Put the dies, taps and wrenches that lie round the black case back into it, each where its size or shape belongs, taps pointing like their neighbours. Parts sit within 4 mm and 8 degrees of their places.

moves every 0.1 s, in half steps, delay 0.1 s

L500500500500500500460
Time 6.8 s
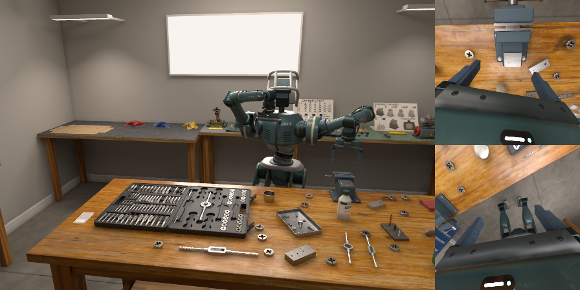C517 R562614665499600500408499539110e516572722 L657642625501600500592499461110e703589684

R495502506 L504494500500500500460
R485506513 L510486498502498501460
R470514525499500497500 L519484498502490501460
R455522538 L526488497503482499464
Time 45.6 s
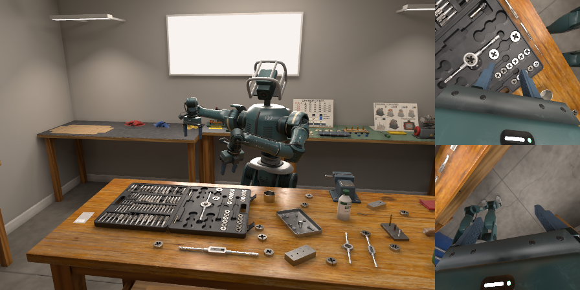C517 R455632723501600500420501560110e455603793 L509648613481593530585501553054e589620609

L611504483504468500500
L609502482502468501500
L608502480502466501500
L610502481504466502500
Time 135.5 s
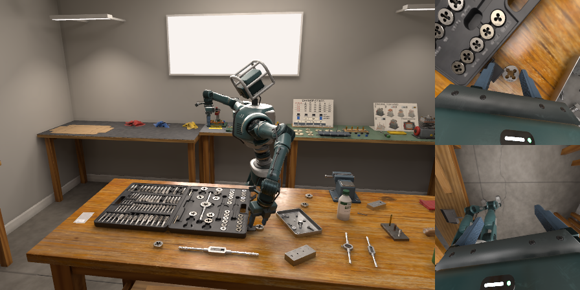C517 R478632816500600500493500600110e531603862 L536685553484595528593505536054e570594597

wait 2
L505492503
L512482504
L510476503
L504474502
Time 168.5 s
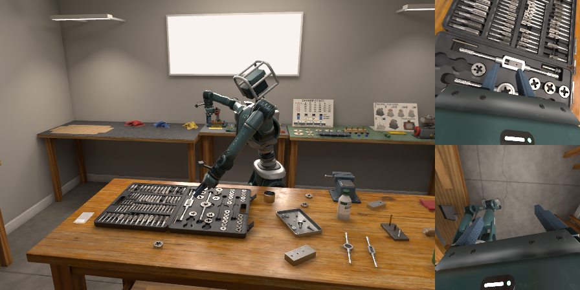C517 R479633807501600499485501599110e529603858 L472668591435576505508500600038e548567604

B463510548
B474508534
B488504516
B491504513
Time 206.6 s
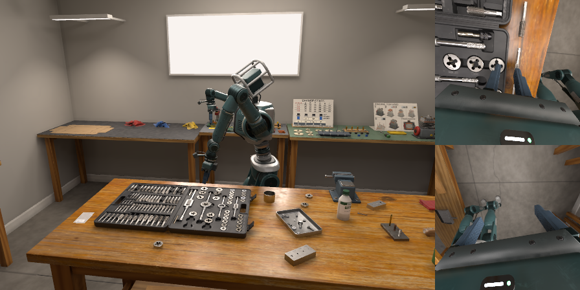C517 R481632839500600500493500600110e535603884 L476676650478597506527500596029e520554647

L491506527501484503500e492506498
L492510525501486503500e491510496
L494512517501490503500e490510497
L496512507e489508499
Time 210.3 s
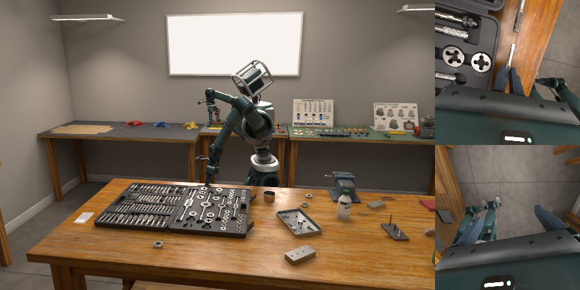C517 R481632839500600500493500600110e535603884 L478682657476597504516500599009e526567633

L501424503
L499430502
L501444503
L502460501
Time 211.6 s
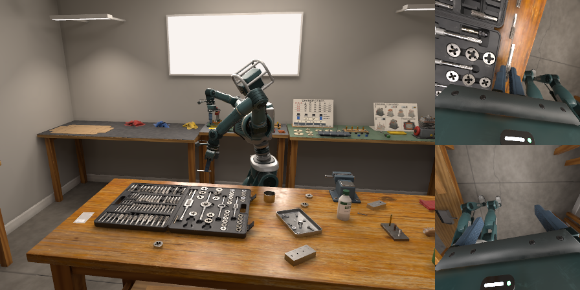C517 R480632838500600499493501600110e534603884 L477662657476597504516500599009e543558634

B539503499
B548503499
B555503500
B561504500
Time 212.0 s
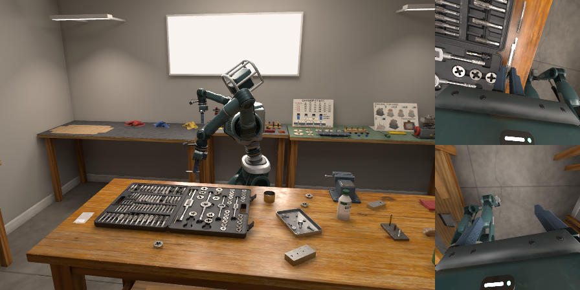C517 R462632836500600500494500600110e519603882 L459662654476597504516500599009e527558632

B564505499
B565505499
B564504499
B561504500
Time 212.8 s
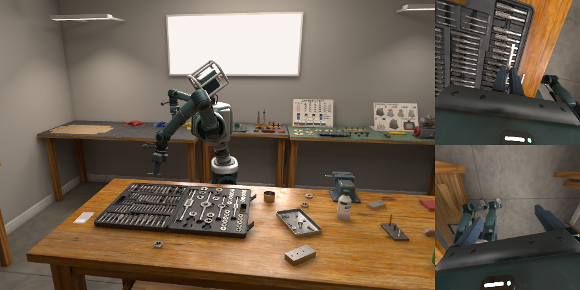C517 R410632829500600500494500600110e467603875 L407663648476597504516500599009e474558625

B520501500
hold
hold
hold
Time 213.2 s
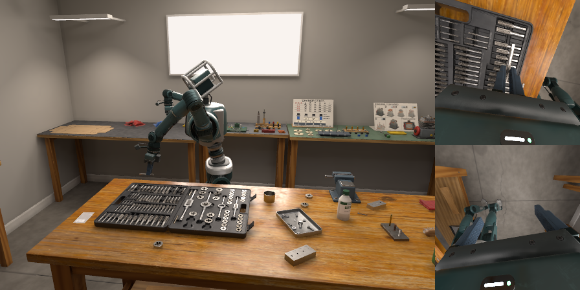C517 R404633829500600500494500600110e457603874 L400662647476597504516500599009e465558624

hold
hold
hold
hold
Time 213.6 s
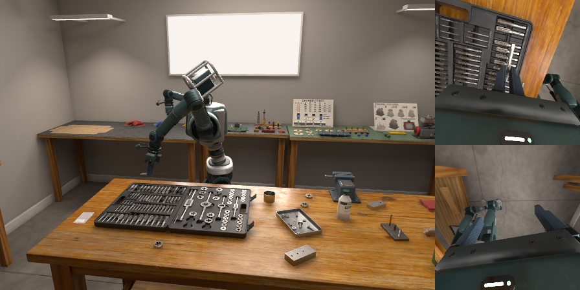C517 R404632829500600500494500600110e458603874 L401662647476597504516500599009e465558624

L496490500
L488482501
L475480501500506500500
L463486502500512500500
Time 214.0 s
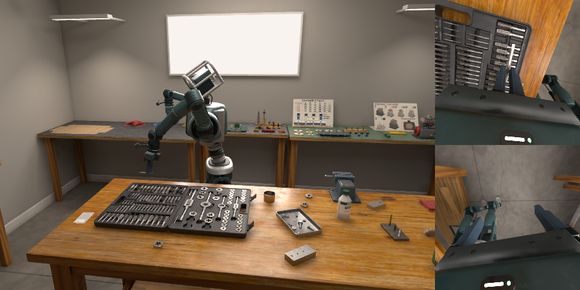C517 R404632829500600500494500600110e458603874 L399660647476597504517500599009e466558624

L464494500502522501500
L473498500502532501500
L478500500499538502500
L479502501499538502500
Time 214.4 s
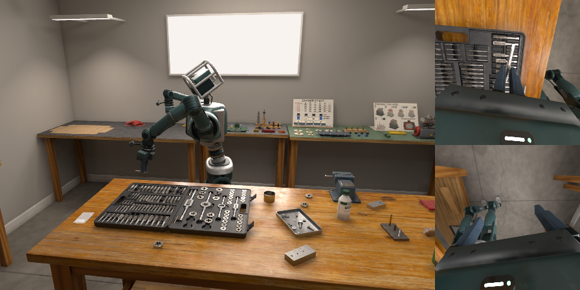C517 R404632829500600500494500600110e458603874 L392659647477597509535500594009e464564620

L479504501502538501500
L479504501502538501500
L479508501501538503500
L481510502499538502500
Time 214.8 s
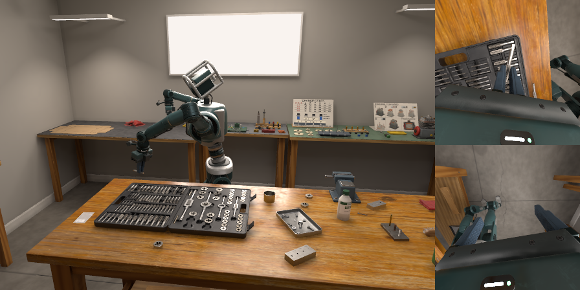C517 R404632829500600500494500600110e458603874 L387659647480597516560500580009e462571616

L484512501500538500500
L487514500502538501500
L489518499502538501500
L491520500501536503500
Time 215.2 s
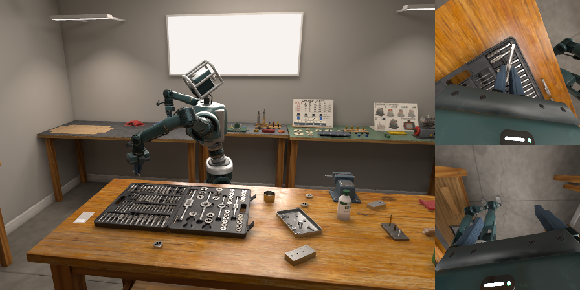C517 R404632829500600500494500600110e458603874 L384662647484596521581500559009e458577614

L493520501499536502500
L496520500500538500500
L497520501502538501500
L498520499502538501500
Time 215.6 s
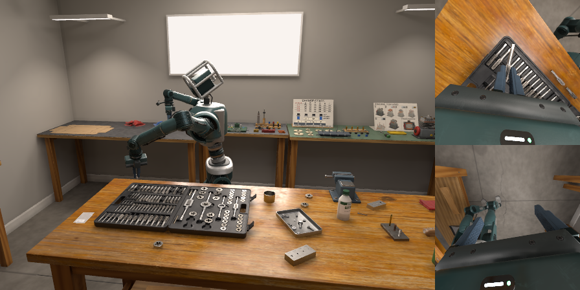C517 R404632829500600500494500600110e458603874 L383667647491596525594500534009e453581613

L500520500500538500500
L500520500500536500500
L500520500502534501500
L500518500502530501500
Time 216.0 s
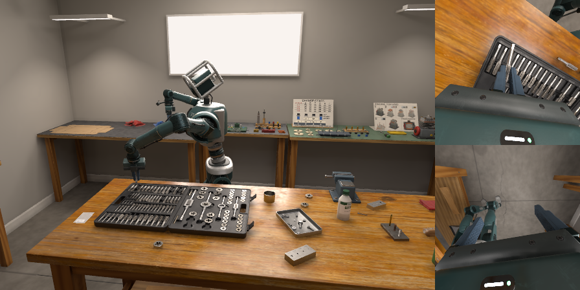C517 R404632829500600500494500600110e458603874 L383671647498596528600500507009e449584614

L500514500500526500500
L500512500500522500500
L500514500500518500500
L500514500500514500500
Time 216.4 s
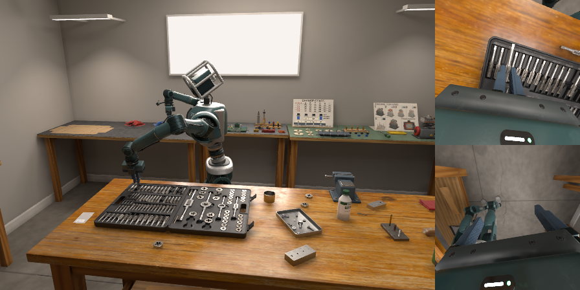C517 R404632829500600500494500600110e458603874 L383675647503596528599500488009e445586615

L500514500
L498512499
L500508500
hold
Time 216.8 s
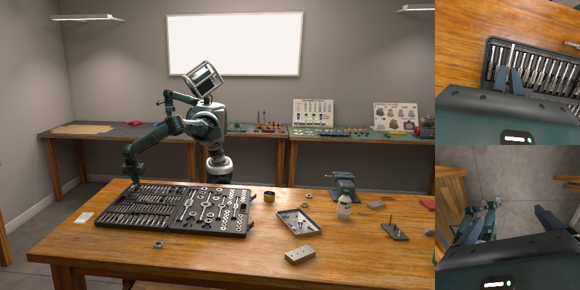C517 R404632829500600500494500600110e458603874 L383678647505596528599500484009e443587615

L500500500
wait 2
L497508492
L494514486499500497500
L494514490
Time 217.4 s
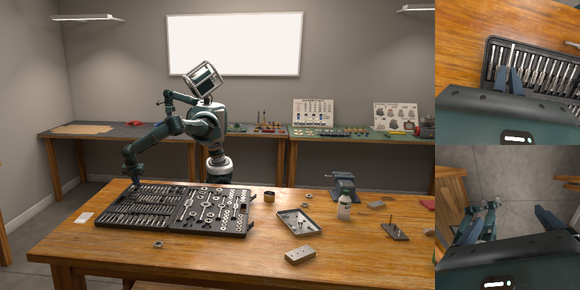C517 R404632829500600500494500600110e458603874 L382678647505596528599500484009e443587615

L497510496
L500510500
L500508500e493494505
hold
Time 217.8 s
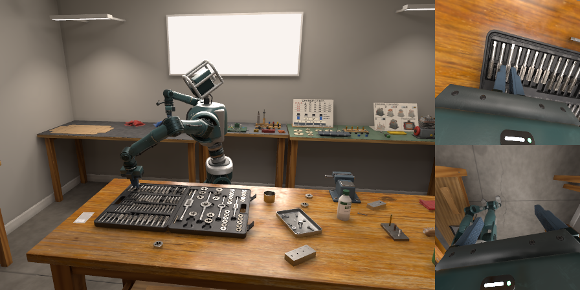C517 R404632829500600500494500600110e458603874 L382681645506596528599499484009e441588616

L498500499
hold
hold
L502500501500500500510
L502500501500500500508
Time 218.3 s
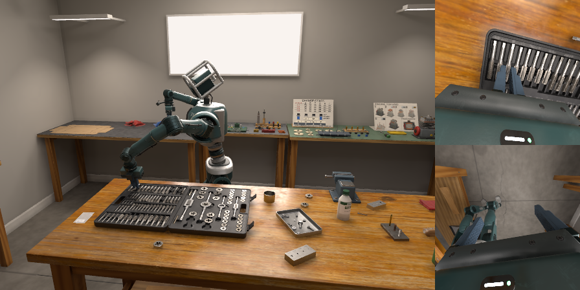C517 R404632829500600500494500600110e458603874 L381682645506596528599499484009e440588617

L500500500
hold
hold
L500498500
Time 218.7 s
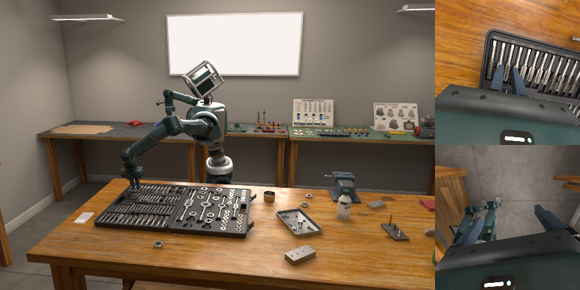C517 R404632829500600500494500600110e458603874 L382682645506596528599499484017e440588617

L500496500500500500483
L500496500
hold
hold
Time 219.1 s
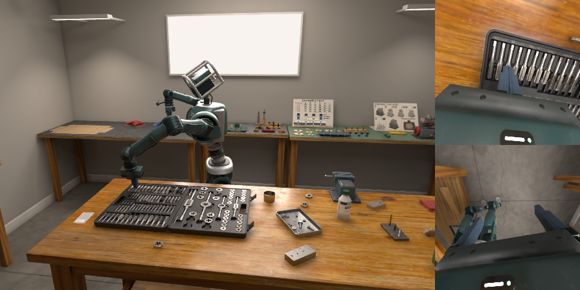C517 R404632829500600500494500600110e458603874 L382681645506596528599499484000e440587617

L500502500
L500506500
L500510500
L500510500
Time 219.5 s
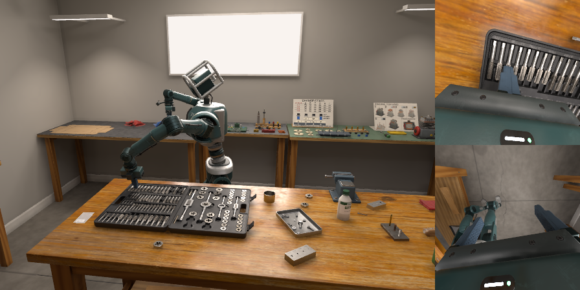C517 R404632829500600500494500600110e458603874 L382682645506596528599499484000e440588617

L500508500
L500508500
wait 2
L500500500
L500492500
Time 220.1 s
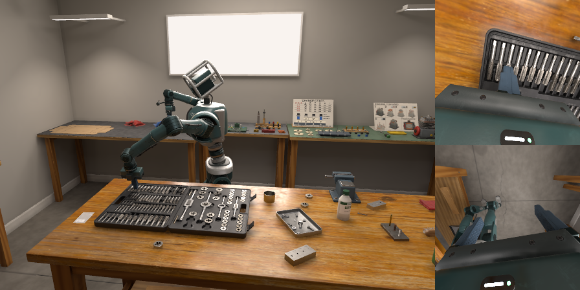C517 R404632829500600500494500600110e458603874 L382683645506596528599499484000e439588617

L500484500499500502500
L502478501
L502468501501500503500
L500458500502500501528
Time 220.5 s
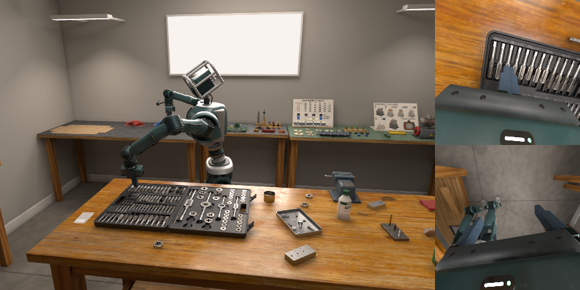C517 R404632829500600500494500600110e458603874 L382679645505596527599500484000e441587616

L500464500
L500476500
L500488500
hold
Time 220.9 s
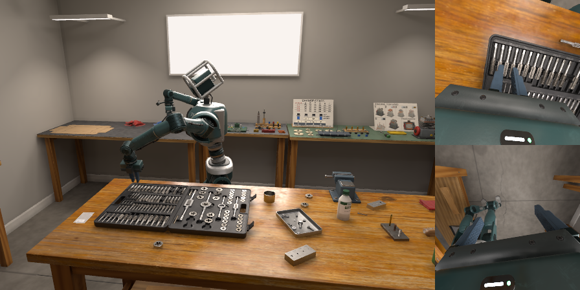C517 R404632829500600500494500600110e458603874 L382672645505596528599500484022e444584616

hold
hold
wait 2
B500498504
B501493515
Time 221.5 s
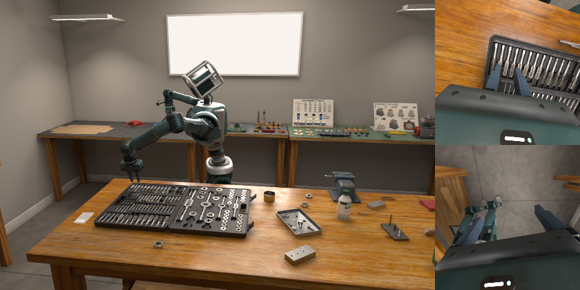C517 R404632829500600500493500600110e457603874 L382672645504596528599500484028e445584616

B502487531
B504480546
B506475558
B507471565
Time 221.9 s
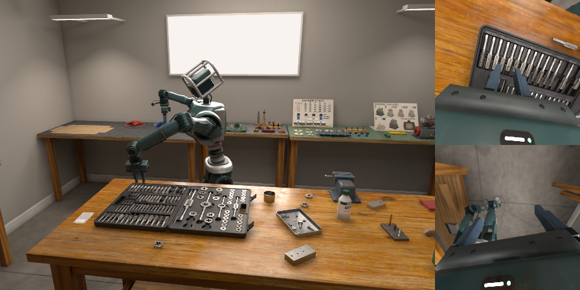C517 R394632826500600500483500599110e445603877 L391672641502596528600500495028e454584618

B507470568
B507471567
B506473562
B505477554
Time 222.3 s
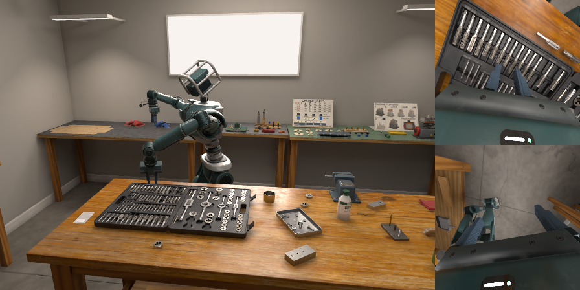C517 R374632819500600500464500593110e415603878 L409672637496596528599500515028e475584627

B504483541
B503489525
B501496509
hold
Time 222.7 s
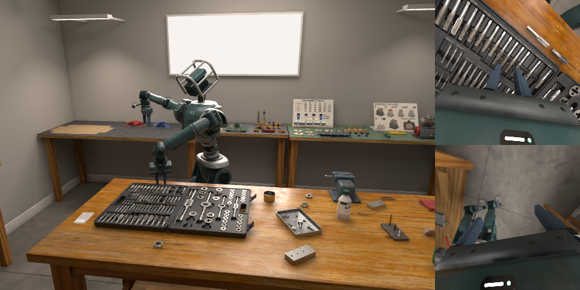C517 R364632813501600500454500589110e395603876 L418672636493596527597500526028e487584634

hold
hold
hold
L502490505
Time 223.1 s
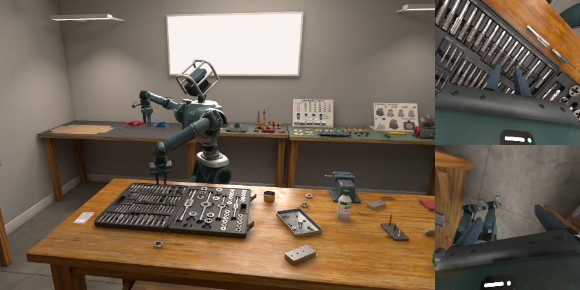C517 R364632813500600500454500589110e395603876 L418672636493596527597500525028e487584634

L504482511500498500500
L507484517500490500500
L508492524500480500500
L508494529500472500500
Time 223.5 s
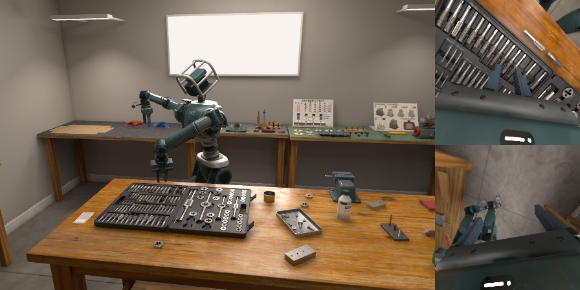C517 R364632813500600500454500589110e395603876 L419669639491596527595500531028e490583635

L512496530498466499500
L511498532498464499500
L511498532500464500500
L511498532501462498500
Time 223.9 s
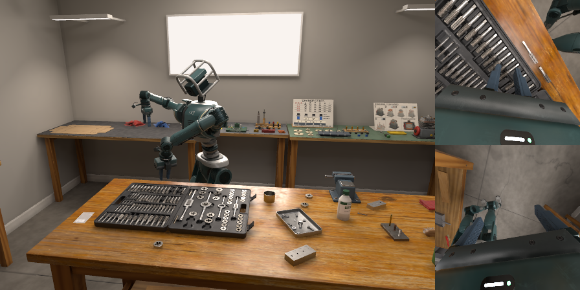C517 R364632813500600500454500589110e395603876 L421668645485596523585500553028e495580636

L511500532499462497500
L511502532498462499500
L512502530498462499500
L512504530500462500500
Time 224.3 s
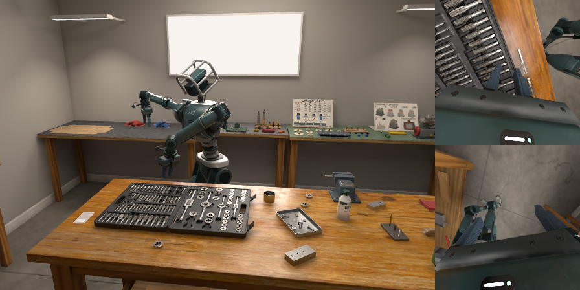C517 R364632813500600500454500589110e395603876 L424668653480596517566500575028e498576638

L512508530501462498500
L510510529499464497500
L509514527498464499500e466462519
L507518521500466500500e463470517
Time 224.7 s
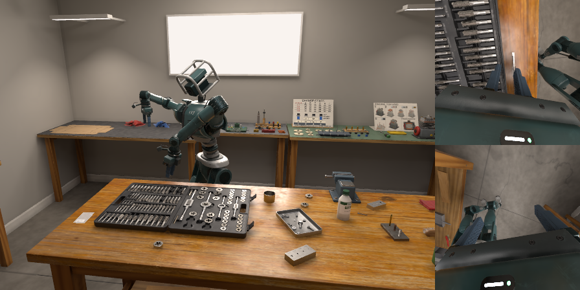C517 R364632813500600500454500589110e395603876 L426670659477597511543500590028e495568642

L507520517501470498500e469486509
L505520512501474498500e480502499
L501518507500478500500e485508495
L501518503500482500500e487512491
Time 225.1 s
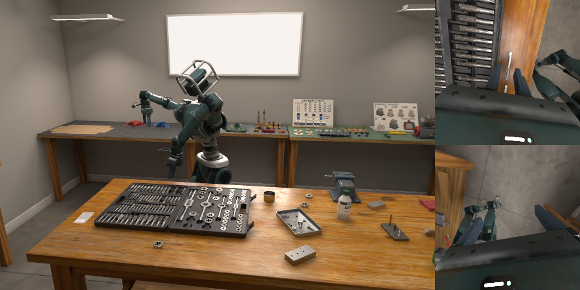C517 R364632813500600500454500589110e395603876 L427675663476597505521500598028e487565643

L500518500500486500500e492518489
L500518500500492500500e500522487
L500514500e504522487
L500508500e504514493
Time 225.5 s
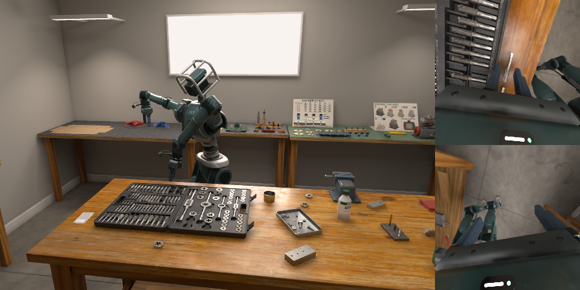C517 R364632813500600500454500589110e395603876 L427678663476597504515500599028e487568641

Le501506498
hold
hold
hold
L494512508500504500497
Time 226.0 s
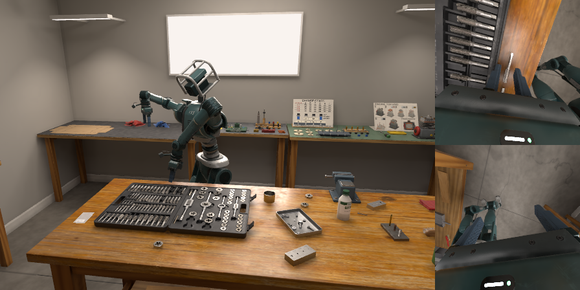C517 R364632813500600500454500589110e395603876 L427679663475597504515500599028e487570640

L489524513498508499500
L491524509
L496520503499502502500
L500518500
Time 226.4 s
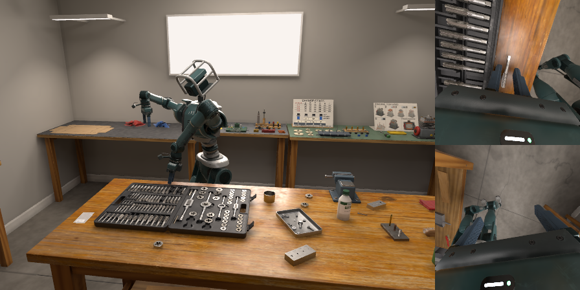C517 R364632813500600500454500589110e395603876 L425683665476597504518501598025e482572639

L500518500
L500518500
L500516500
L500510500
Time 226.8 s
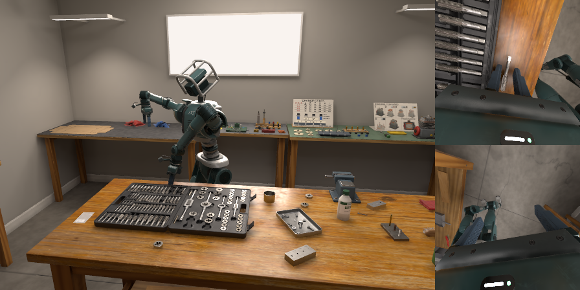C517 R364632813500600500454500589110e395603876 L426687665475597504519501598025e481576638

hold
hold
L500500500500500500475
hold
hold
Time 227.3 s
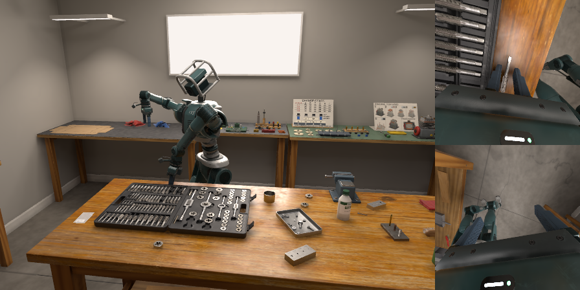C517 R364632813500600500454500589110e395603876 L426688665475597504518501598024e481577637

hold
hold
hold
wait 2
L500488500
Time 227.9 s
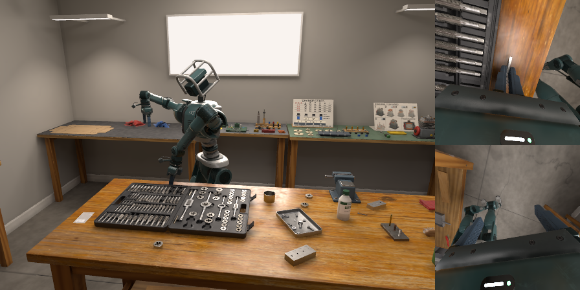C517 R364632813500600500454500589110e395603876 L426688665475597504518501598007e481577637

L500476500
L501464498503506499500
L502458496503512499500e511452523
L501464494499522502500e513460520
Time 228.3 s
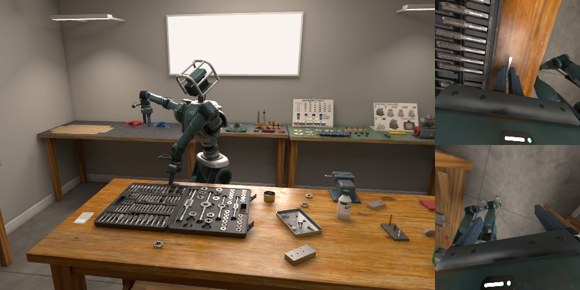C517 R364632813500600500454500589110e395603876 L426683665475597505520500598007e483573639

L502476492499532502500
L503484490502536501500
L504486488502538501500
L504486488501538503500
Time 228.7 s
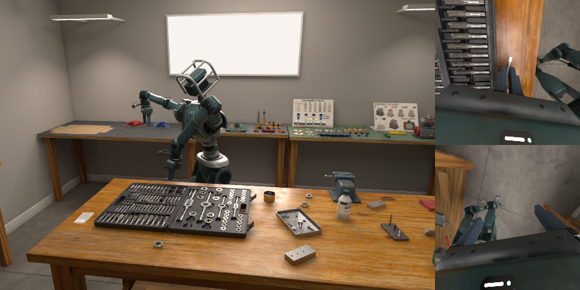C517 R364632813500600500454500589110e395603876 L426677663476597510540500592007e487568641

L503488486501538503500
L503492484502538501500
L504494482502538501500
L504494482501538503500
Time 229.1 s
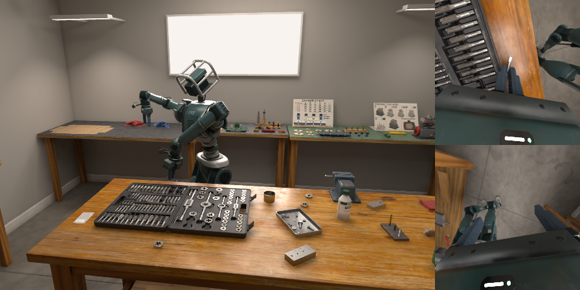C517 R364632813500600500454501589110e395603876 L427675660479596518564500577007e497575638

L506496483501538503500
L504498482502538501500
L505498480502538501500
L505500480502538501500
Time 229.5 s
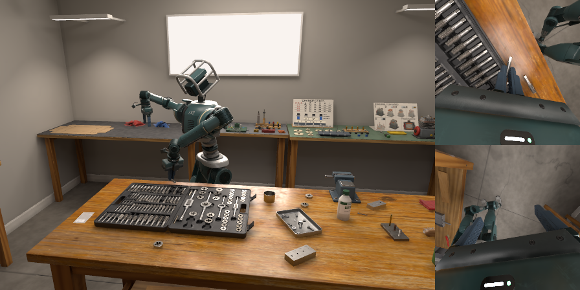C517 R364632813500600500454501589110e395603876 L428674656483596525583500556007e501582636

L504500482502536501500
L504500482502538501500
L503500481502538501500
L504502482504536502500
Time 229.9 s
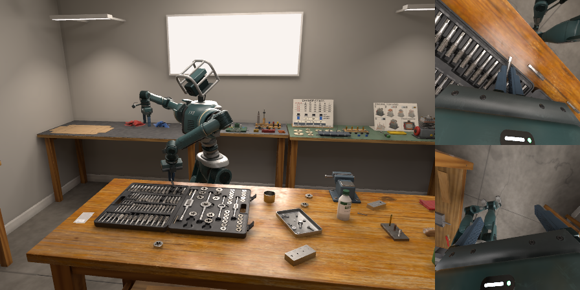C517 R364632813500600500454500589110e395603876 L429674651491595530595500530007e500585635

L504502482502536501500
L504502482502534501500
L503502484503530499500
L504504488501524498500
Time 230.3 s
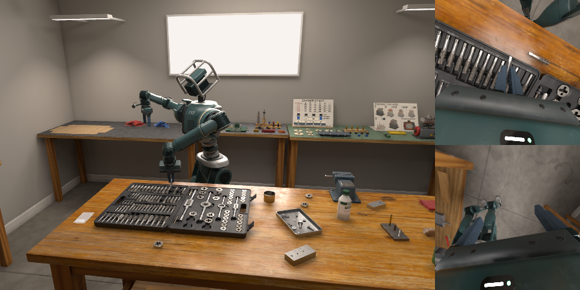C517 R364632813500600500454500589110e395603876 L430674647498594533600500504007e497586634

L501504489500522500500
L501506489502518501500
L503508490502512501500
L504512493500506500500
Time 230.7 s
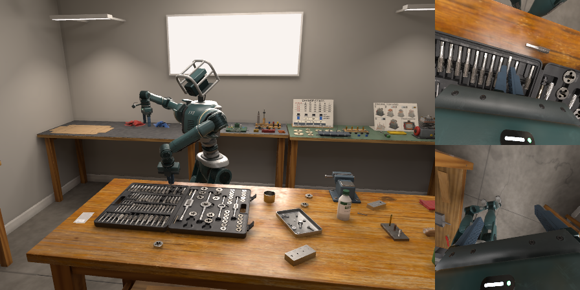C517 R364632813500600500454500589110e395603876 L431675645505594534599500487007e493586634

L502512496
L499508497
hold
hold
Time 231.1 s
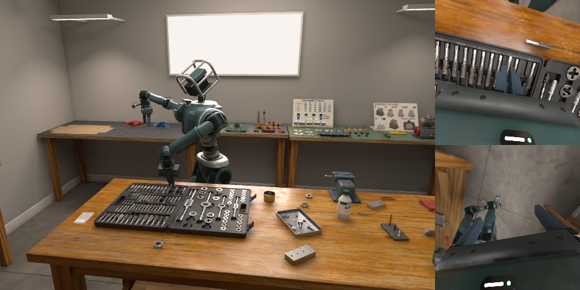C517 R364632813500600500454500589110e395603876 L431677644506594534599500484007e492587633

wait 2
L501506498
L502510496499500502500
L502512496
L501512498
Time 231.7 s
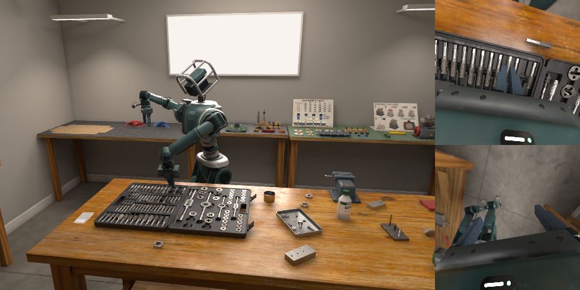C517 R364632813500600500454500589110e395603876 L431679643505594534599501484007e492588633

L500512500
L500512500
hold
hold
